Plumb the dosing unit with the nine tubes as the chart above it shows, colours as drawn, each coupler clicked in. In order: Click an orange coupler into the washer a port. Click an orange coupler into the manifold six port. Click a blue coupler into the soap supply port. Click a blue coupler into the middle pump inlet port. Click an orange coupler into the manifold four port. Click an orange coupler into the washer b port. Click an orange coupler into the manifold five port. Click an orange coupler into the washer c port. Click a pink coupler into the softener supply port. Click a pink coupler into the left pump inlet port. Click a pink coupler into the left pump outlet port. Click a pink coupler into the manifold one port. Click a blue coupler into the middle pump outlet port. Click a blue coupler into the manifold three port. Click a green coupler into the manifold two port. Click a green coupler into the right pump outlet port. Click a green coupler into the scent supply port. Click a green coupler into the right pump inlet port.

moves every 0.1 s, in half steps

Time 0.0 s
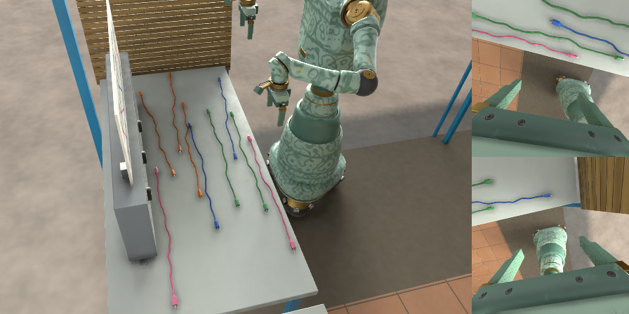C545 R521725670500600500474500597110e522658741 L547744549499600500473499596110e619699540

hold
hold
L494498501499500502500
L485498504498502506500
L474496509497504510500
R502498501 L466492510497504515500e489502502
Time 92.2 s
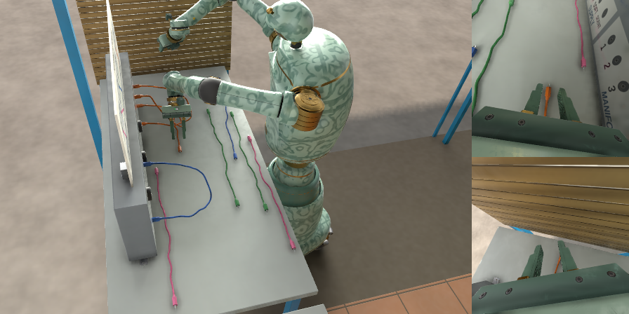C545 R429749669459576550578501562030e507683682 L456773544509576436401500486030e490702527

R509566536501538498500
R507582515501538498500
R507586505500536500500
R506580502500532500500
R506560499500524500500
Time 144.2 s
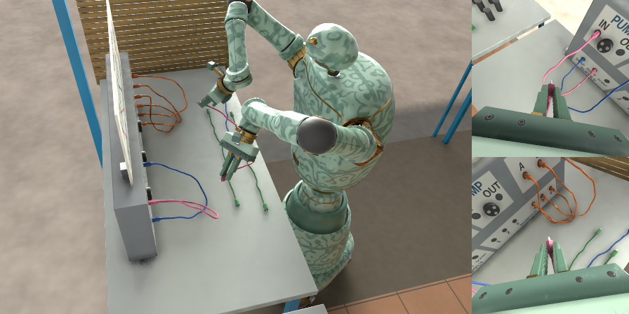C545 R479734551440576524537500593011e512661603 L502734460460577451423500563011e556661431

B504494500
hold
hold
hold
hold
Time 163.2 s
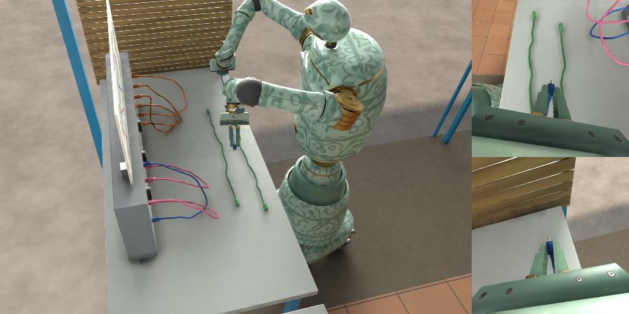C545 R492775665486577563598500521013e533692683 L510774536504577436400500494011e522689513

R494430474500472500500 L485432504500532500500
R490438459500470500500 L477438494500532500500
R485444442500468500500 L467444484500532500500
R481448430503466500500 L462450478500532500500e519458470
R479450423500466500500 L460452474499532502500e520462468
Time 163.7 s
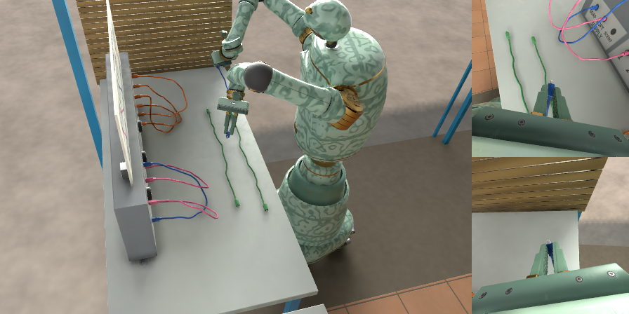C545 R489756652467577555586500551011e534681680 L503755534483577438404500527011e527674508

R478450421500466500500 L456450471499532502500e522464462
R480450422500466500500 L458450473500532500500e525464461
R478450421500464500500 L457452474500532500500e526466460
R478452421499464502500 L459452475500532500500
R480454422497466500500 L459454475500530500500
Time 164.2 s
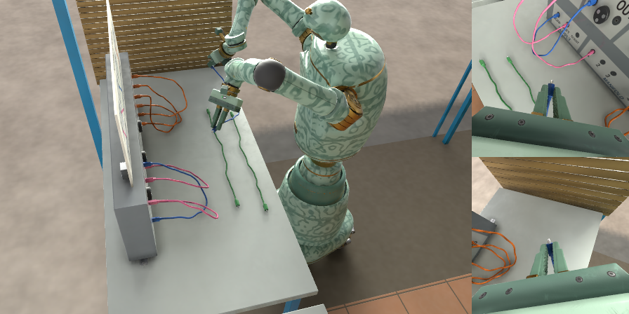C545 R483743630451576542564500576011e531673670 L491742527465577447417500556011e534665497

R482456426498468499500 L461456475500528500500
R484460437500474500500 L468462480500524500500
R490472456500482500500 L480472486500518503500
R495484477500488500500 L489484492500510503500
R497494493
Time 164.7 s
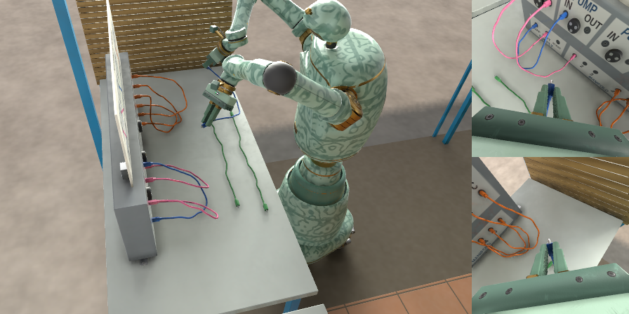C545 R479734615443577530547500588011e530669664 L483734522454577455429500571011e539661489

hold
hold
hold
L502498501
B501500502
B505501509
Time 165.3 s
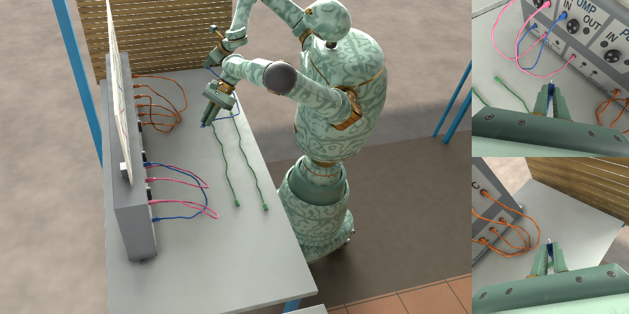C545 R478734615443577530546500589011e530669664 L483733522454576454429500571011e539661489

B510502519
R500500497500500500500 B515504527
B519504533
B520504536
B520505537
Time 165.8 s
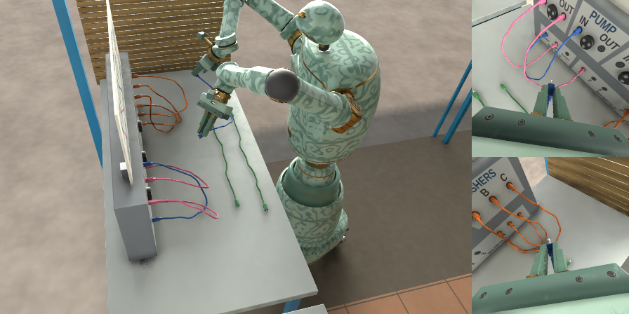C545 R466734598440577523536500593011e513669653 L481734506459577450422500563011e540661479

B519505534
B516504529
B512502521
B507501512
hold
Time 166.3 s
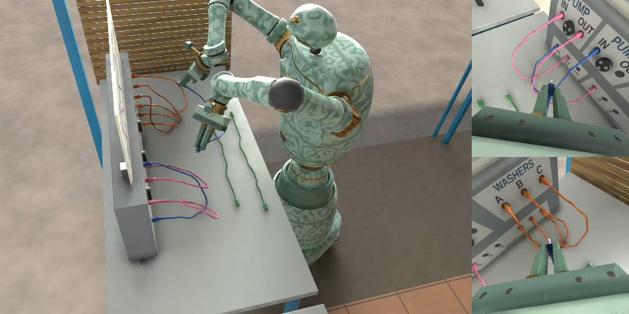C545 R457734582438577518528500596011e498669640 L480734491464577446417500555011e542661470

hold
hold
hold
hold
R503500490500496500500 L500498500500506500500
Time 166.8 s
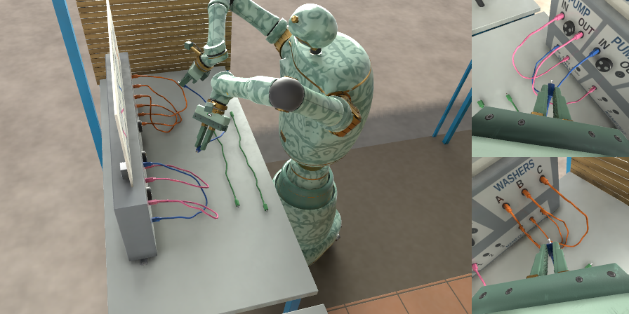C545 R457734582438577518527500596011e498669640 L481733491464577446416500555011e542661470

R502502477500492500500 L499496502500512500500
R502504460500486500500 L494494501500520500500
R501508444500480500500 L492492501500528500500
R501510437500476500500 L490492503500532500500
R503510434499474502500 L490492503500534500500
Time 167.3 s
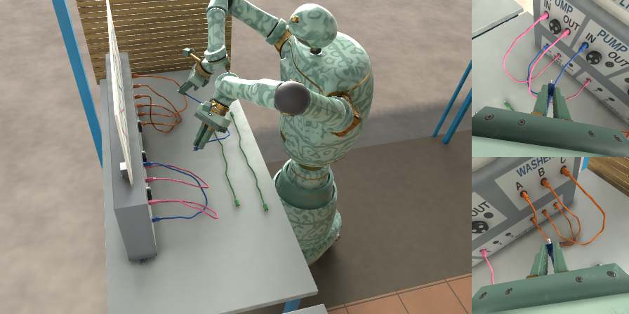C545 R457736572437577510515499599011e496671633 L479732491455576453428500569011e546661465

R502508432499474502500 L490490503502534501500
R503508431498474499500 L492490504502534501500
R503510431498474499500 L492490504500534500500
R503510434500474500500 L491492506500534500500
R501512437500474500500 L489492505500534500500
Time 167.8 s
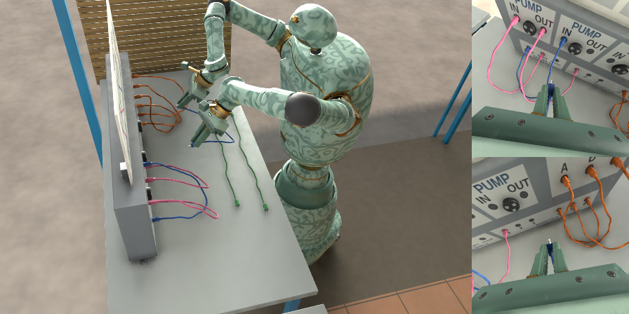C545 R458739551436577493488499599011e493674623 L476730493442576472457500590011e552663456

R497516439499478502500 L490494503500530500500
R486528451499482502500 L487496501500524500500
R475540463500488500500 L484500498500516500500
R463552476498494499500 L482502497
R454560485 L481504496
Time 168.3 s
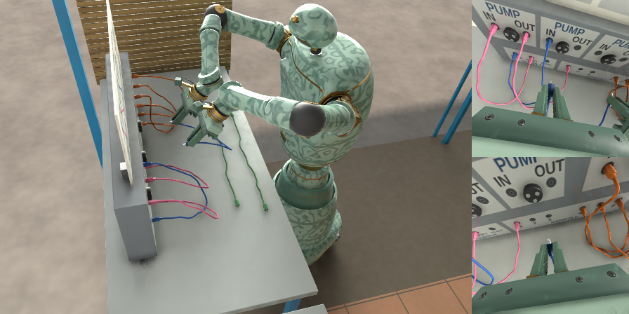C545 R452748538438577484475500597011e490683615 L472729492438577484475500597011e554667451

R451564490 L479504495
R451564490 L479504495
R454560489 L480504493
R458554490 L483504496
R469542492 L488502496
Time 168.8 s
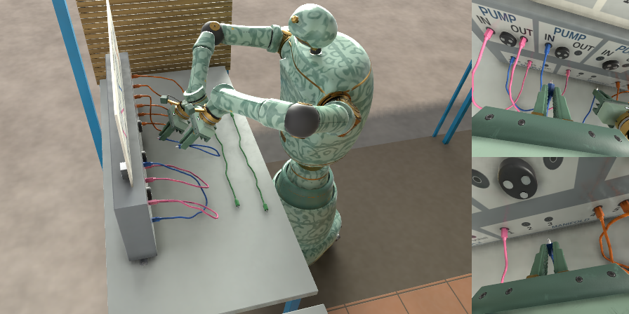C545 R439765535438577484474500597011e487696610 L466731491438577483474500597011e551668453

R480528498 L491502499
R490512500
hold
R502498501
L503498500
hold
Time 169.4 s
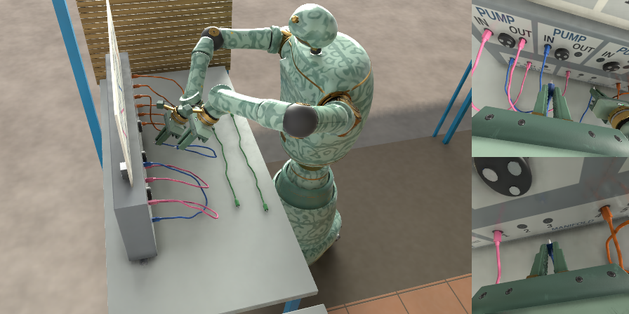C545 R436769535438577484474500597011e487700608 L465731490438577483474500597011e550669453

hold
R510486503
R523472506
R539452511e502464521
R553436516e505452528
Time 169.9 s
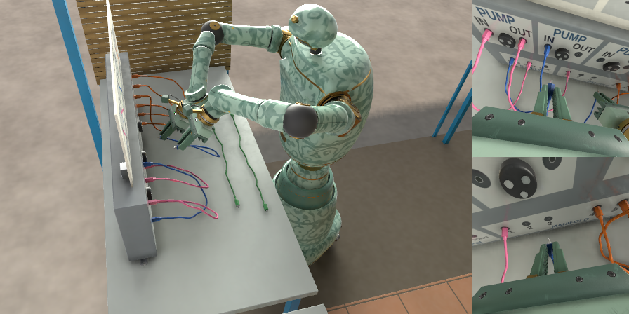C545 R441763536438577483474500597011e487695611 L465731490438577483474500597011e550669453

R560424519e509442529
R562422517
R548432505
R528448488
R493472461
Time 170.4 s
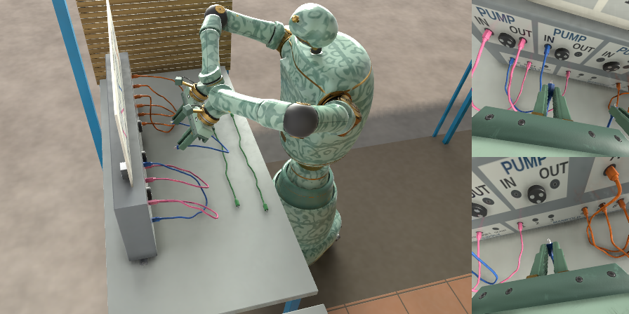C545 R454744536438577484474500597011e490681615 L465731491438577483474500597011e550669453

R466494441
R455516436
R457534443499500502500
R471558462
R484580481
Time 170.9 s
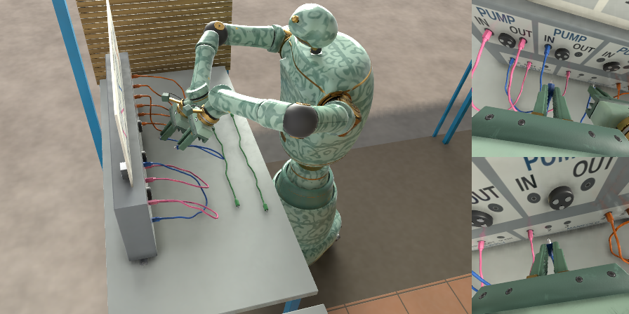C545 R444752523438577484475500597011e491690600 L465731490438577483474500597011e550669453

R493594493
R498600499
R502596501
R503584500
R502564501
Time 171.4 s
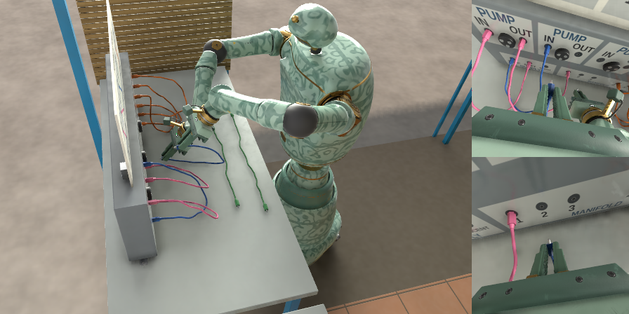C545 R443777522438577484475500597011e490706595 L465731490438577483474500597011e550669453

R502546501
R503530500
R502516501
R503508502
hold
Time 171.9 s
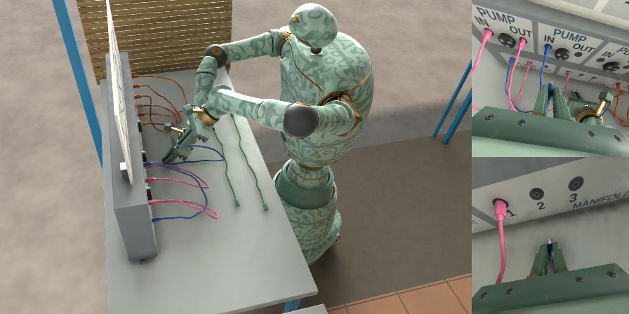C545 R443784522438576484475500597011e490711594 L465731490438577483474500597011e550669453

R502504501
hold
hold
R500500500
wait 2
R502500501
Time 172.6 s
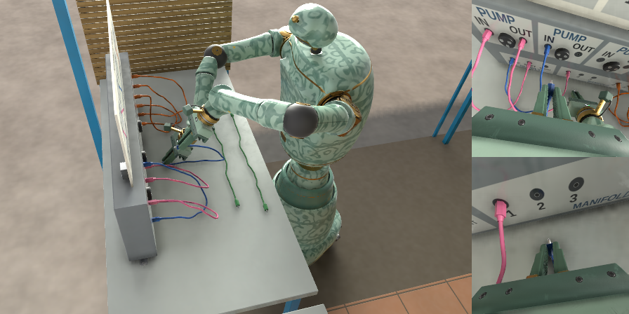C545 R443784522438577484475500597011e490711594 L465731490438577483474500597011e550669453

R500498500
R500500500
hold
hold
hold
R502500501500500500510
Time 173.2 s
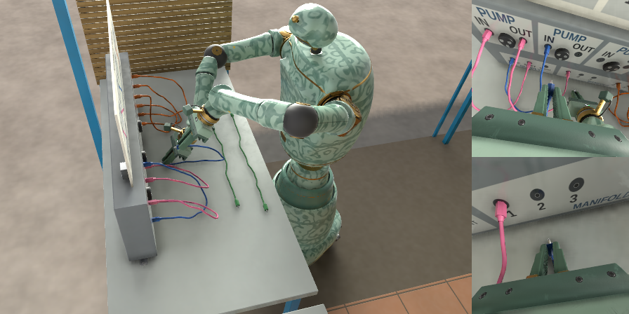C545 R443784522438577484475500597011e490711594 L465731490438577483474500597011e550669453

R502500501500500500506
hold
R500498500
hold
hold
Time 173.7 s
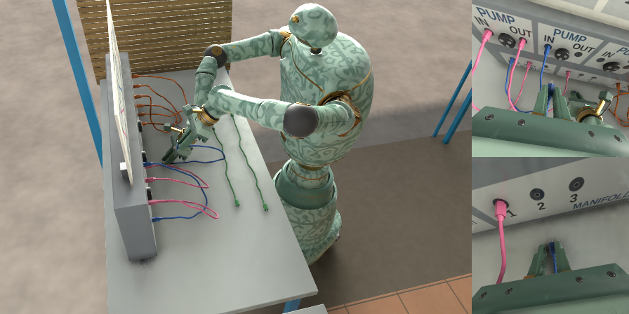C545 R443784522438577484475500597017e490711594 L465731490438577483474500597011e550669453

hold
R508502503500500500497
R515504506
hold
hold
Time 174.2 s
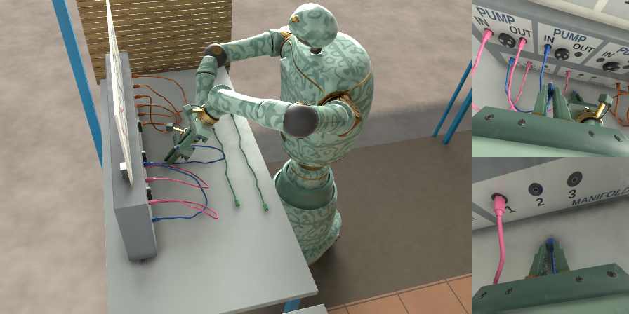C545 R444785523438577484475500597014e490710595 L465731490438577483474500597011e550669453

R502500501
R503500500500502500486
hold
R500502500500500500500
hold
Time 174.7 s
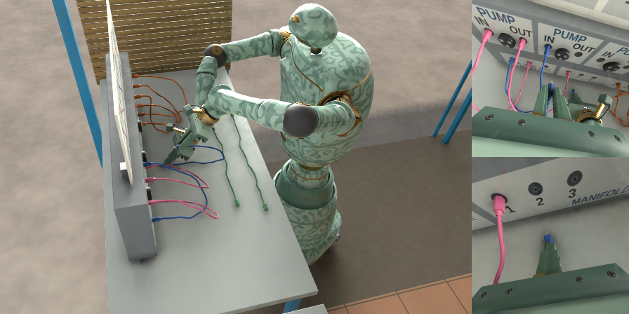C545 R445785522438577484475500597000e490710594 L465731490438577483474500597011e550669453

R502494501
R502482501
R500462500
R500438500
R500418500
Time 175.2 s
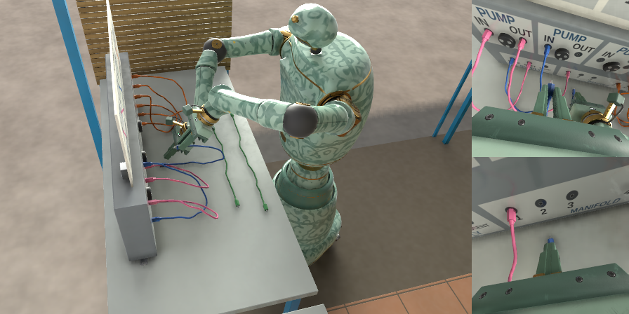C545 R445775522438577484475500597000e490705596 L465731490438577483474500597011e550669453

R499404502
R502396501
R502394501
R507402510
R517418524
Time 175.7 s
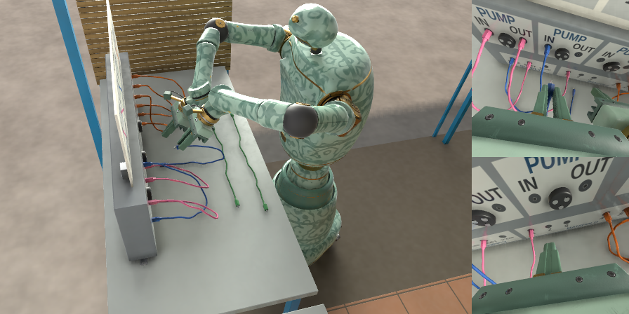C545 R446748524438577484475500597000e491687600 L465731490438577483474500597011e550669453

R531442546
R546466567e500462566
R543490570e497480566
R525512557
R500536534
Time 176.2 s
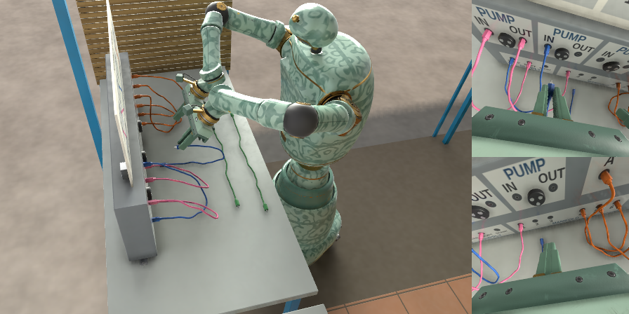C545 R454743539437576483475500597000e491679616 L465731491438577483474500597011e550669453

R474554509
R456566493
R449570488
R449570488
R450566487
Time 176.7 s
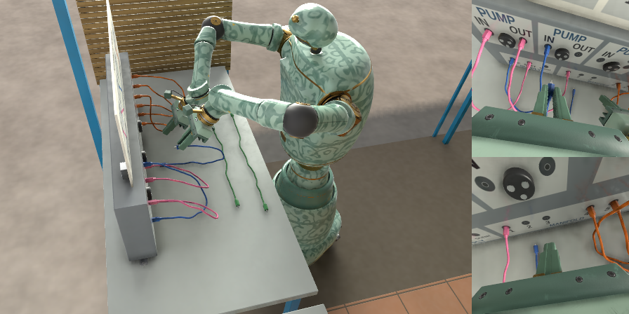C545 R443760538438577484475500597000e488691613 L465731490438577483474500597011e550669453

R459554488
R471538492
R483522496
hold
hold
